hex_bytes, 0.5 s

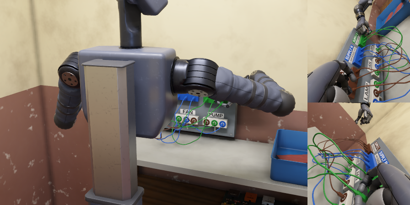R 304 475 1544, -24 93 29, -86 -35 38, 0, tips 19 36 105, 19 56 107, 6 45 62, -10 43 56, -22 42 51. L -111 417 1631, 34 91 23, -94 34 6, 32, tips 16 -15 108, 16 -79 109, 7 -44 74, -10 -40 66, -21 -39 60. Base. Camera 673, 0 28 96, 100 2 0

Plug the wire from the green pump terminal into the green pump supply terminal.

7278068047ED7B47AEFF6800800800800800800800800800800800800800800800800800800800800800A9B800800800800800800800800800800800800800800800800800800
